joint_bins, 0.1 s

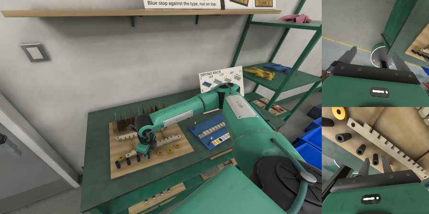R joints 81 46 -100 122 -105 79 41, 456 -172 46, 0 0 -100, 60 -80 0, 37. L joints 98 55 -86 107 98 -98 53, 553 288 263, 0 0 -100, 0 -100 0, 110. Torso joints 620. Base. Head -32 38. Camera 129 -45 624, 67 -41 -62, -53 -85 0

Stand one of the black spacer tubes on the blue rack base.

128 128 128 128 128 128 128 18 128 128 128 128 128 128 128 255 128 128 128 128 128 128
